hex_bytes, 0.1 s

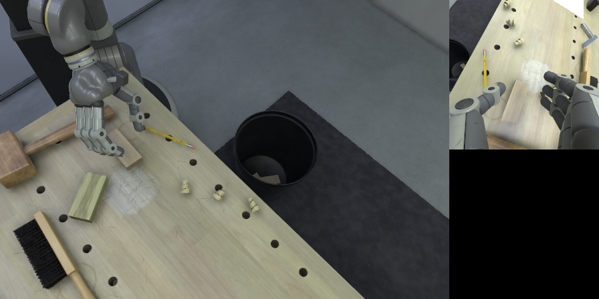R -185 707 394, 36 80 -49, -53 -26 -81, 75, tips 0 -50 176, 30 47 178, 0 48 178, -30 48 178. Camera 1664, 6 89 46, 100 -7 0

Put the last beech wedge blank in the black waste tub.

7F680285180080080085B8008197FF8007E48068007E77FF8007E8803
